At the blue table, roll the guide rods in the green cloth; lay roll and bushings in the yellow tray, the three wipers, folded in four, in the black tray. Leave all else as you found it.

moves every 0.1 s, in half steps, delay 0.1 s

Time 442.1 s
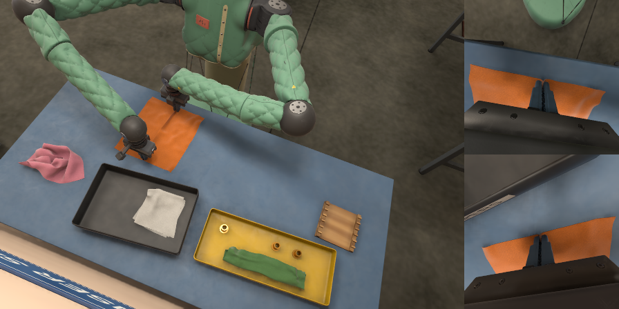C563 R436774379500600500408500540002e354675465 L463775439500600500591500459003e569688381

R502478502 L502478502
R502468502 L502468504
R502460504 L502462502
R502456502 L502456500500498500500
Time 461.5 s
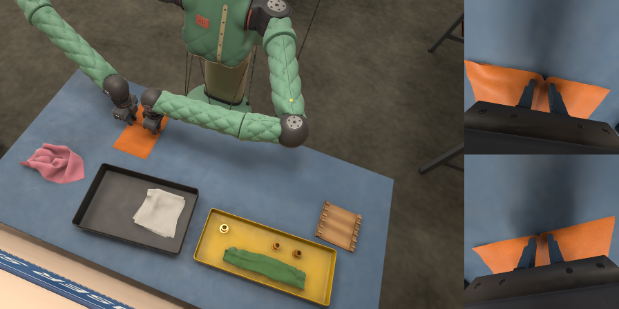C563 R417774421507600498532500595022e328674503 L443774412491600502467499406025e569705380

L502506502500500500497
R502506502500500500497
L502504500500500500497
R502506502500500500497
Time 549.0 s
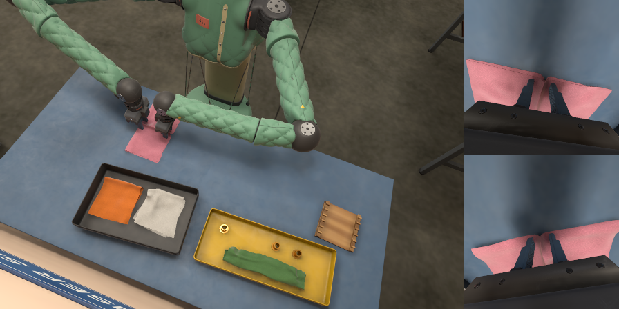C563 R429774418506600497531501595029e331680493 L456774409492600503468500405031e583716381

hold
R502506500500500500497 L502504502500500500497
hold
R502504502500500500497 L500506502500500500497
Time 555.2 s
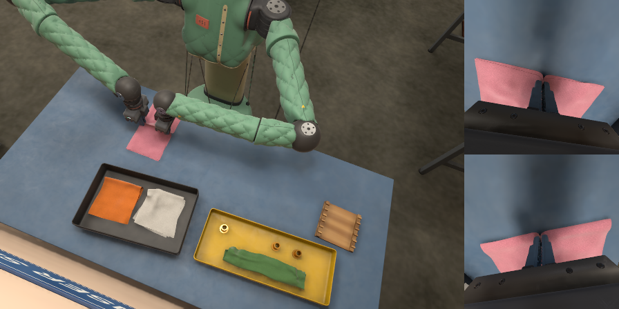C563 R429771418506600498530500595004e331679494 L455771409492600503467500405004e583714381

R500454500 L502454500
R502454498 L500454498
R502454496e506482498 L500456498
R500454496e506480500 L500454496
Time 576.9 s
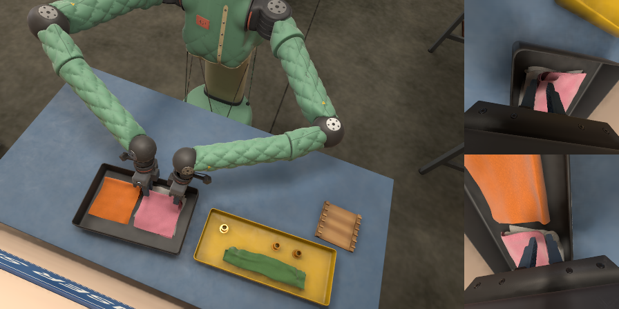C563 R445766340498594466521534592020e368677452 L473766333483594470477466409021e603712386

R494462518e496492506 L512462510
R492454520 L514454512
R490450522 L518450514e508482502
R488446524 L520444514e508476502
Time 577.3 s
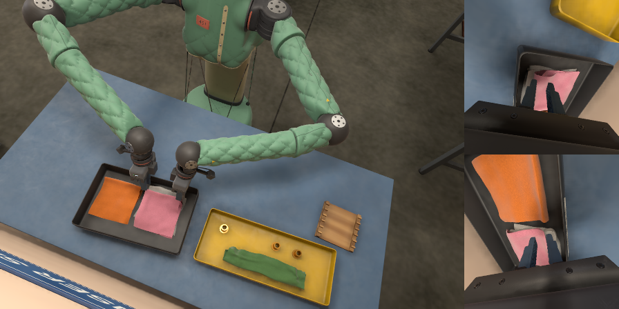C563 R444758343498594466521534592020e366672455 L476758335483594470477466409021e606709387

R488444528 L522446514
R484448534502498500500 L528446514502498498500
R482452538506496502500 L534452514504498496500
R477456540508494504500 L536456516506496496500
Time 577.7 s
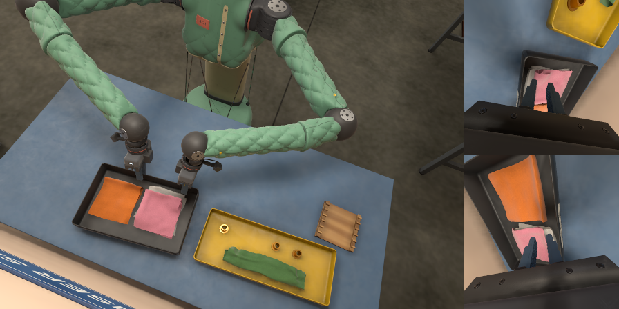C563 R441747349498594467520533592020e362666460 L482747337484594470477467408021e611703389

R475456542510494504500 L540456515506494496500
R473458546510494504500 L544456515508494494500
R471460548508494504500 L546460515508496494500
R467464552508494504500e482486528 L550462513506496494500
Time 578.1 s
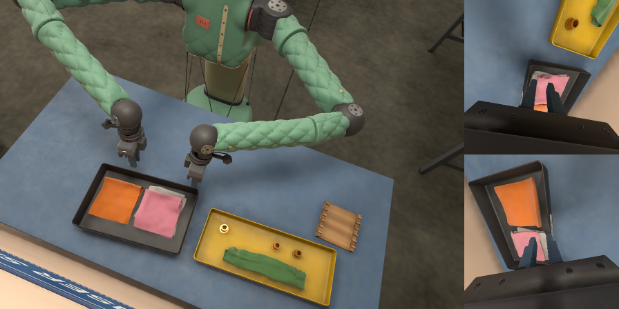C563 R436739358496596473514528595020e357661467 L491739340488596475479473406021e617700391

R467466550508494504500 L548464515506496496500
R469468552510494504500 L548466517506494496500e518484510
R467468552510494502500 L548470517508494494500
R469474552508494502500 L544474519506494496500
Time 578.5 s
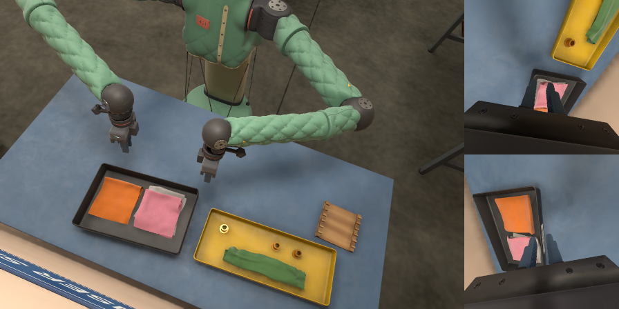C563 R429732368494597478509522597020e352657475 L501732343491597479482477404021e624696395

R467478552506492502500 L544478519506494496500
R469478552506492502500 L544476521504492498500
R469478552504490502500 L544476523504492500500
R471478552504490500500 L542478525504492500500
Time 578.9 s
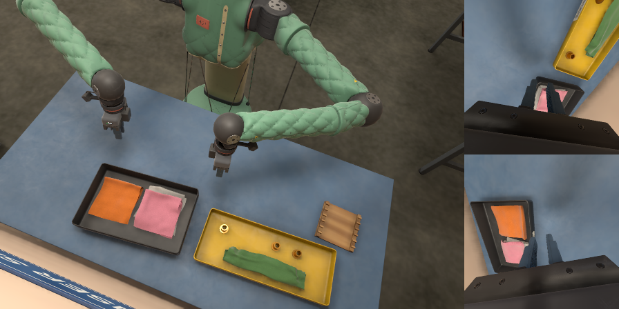C563 R422727379494598482503518598020e346656484 L511727347494598482487481403021e630695398

R471480552504490500500e478500534 L542478523504492500500
R469480554504490500500 L542480525502490500500
R469480554504490500500 L544480527504490500500
R469482554504490500500 L540482527504492500500
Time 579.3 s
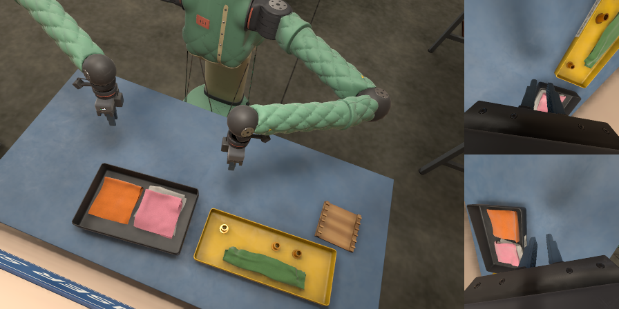C563 R416723390495599484496516599020e339655495 L520724352495599484493483402021e638694404

R467482554504490500500 L542480527504492498500
R469484556504490500500 L542482529504492498500
R469484558504490500500 L542484531504490500500
R471486558504490502500 L542486531502490500500
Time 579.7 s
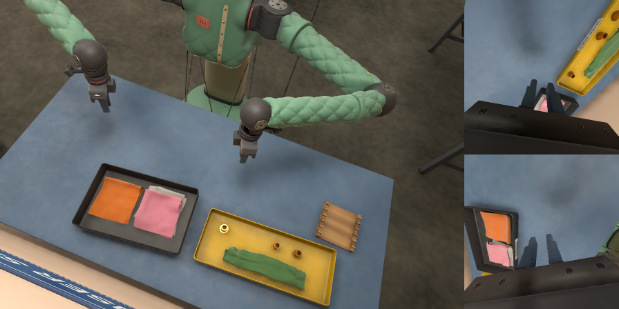C563 R409720401496599486488513598020e333656506 L529720357496599486499486401021e645694409

R469486556504490502500e481508544 L542486531502492500500e530496520
R469488556504490500500e481510544 L540486531504492500500
R469490558504490500500e479514546 L540488531504492500500
R469494554504490500500 L538492532504492500500
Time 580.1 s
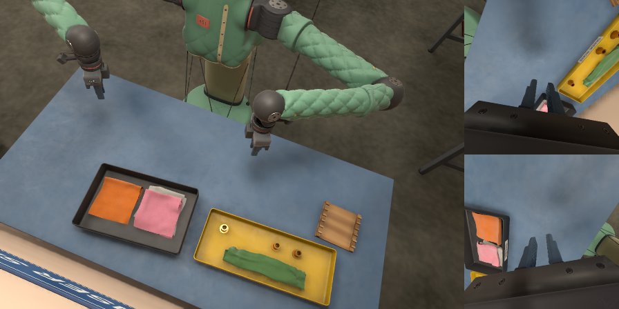C563 R403718413496599488481511598020e328658517 L538718364496599488506488401021e653693415

R471494550504492500500 L534494530504492500500
R475496542502494500500 L530494524502494500500
R484496534502494500500 L522496520502496500500
R488498524 L514496514502496498500
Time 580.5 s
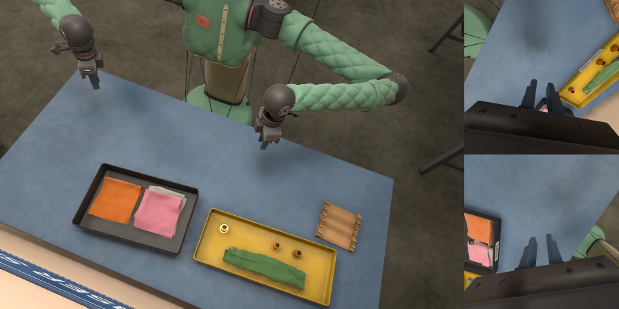C563 R397717422497599490475509596020e323662528 L545717369496599490511490401021e659694421

R492498514502498500500 L508496510
hold
hold
hold
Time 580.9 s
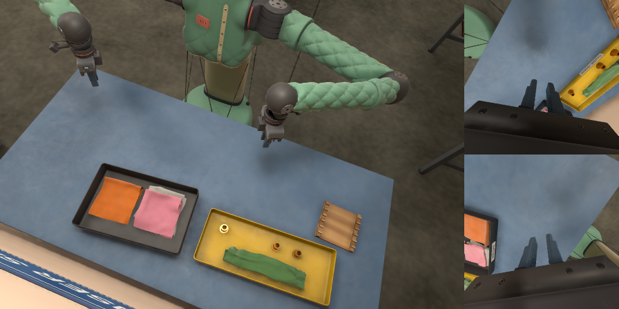C563 R396717424497600491473508596020e322663531 L547717371497600491512491401021e661695423

hold
R500496504498500500540 L500496504500500500540
R498498504498500500540 L500498502500500500540
R498498504500500500540 L500498502500500500540
R500498502500500500540 L498496502500500500540
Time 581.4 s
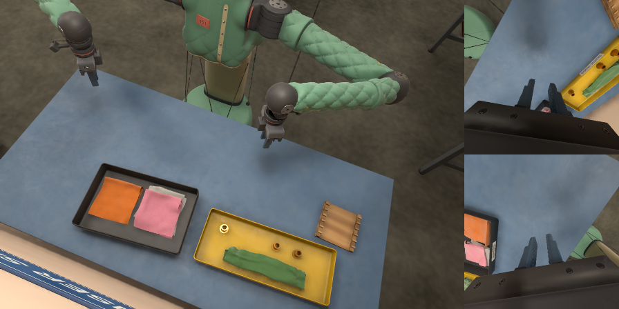C563 R396717424497599490473509596021e322663531 L547717371497600491512491401039e661695423

R500498502500500500540 L498496502500500500540
R500498502500500500540 L500496502500500500540
R500498504500500500529 L500498504500500500520
hold
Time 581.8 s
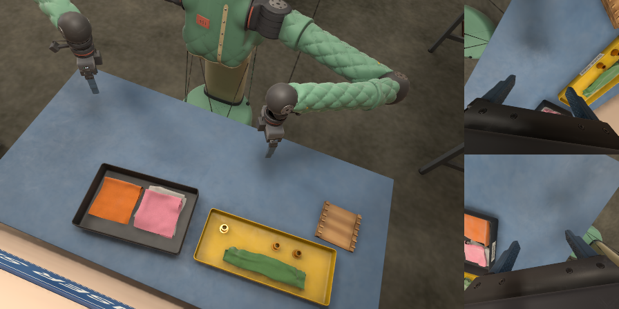C563 R396717424497600491473508596100e322663531 L547717371497600491512491401108e661695423

hold
hold
L500496502
hold
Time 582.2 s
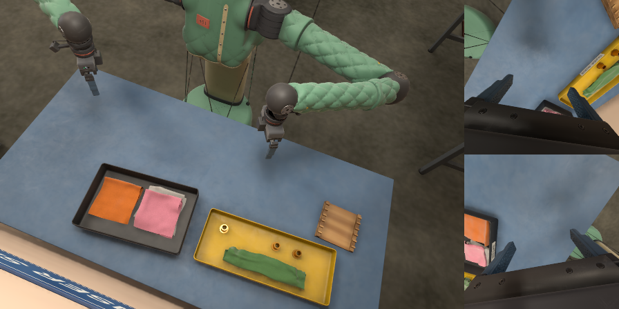C563 R396717424497600491473508596110e322663531 L547717371497600491512491401110e661695423

hold
hold
hold
hold
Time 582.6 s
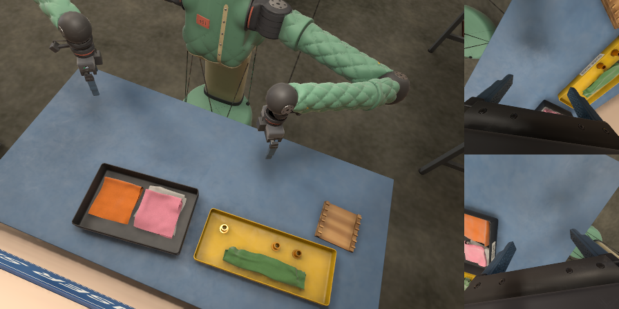C563 R396717424497600491473508596110e322663531 L547717371497600491512491401110e661695423

done
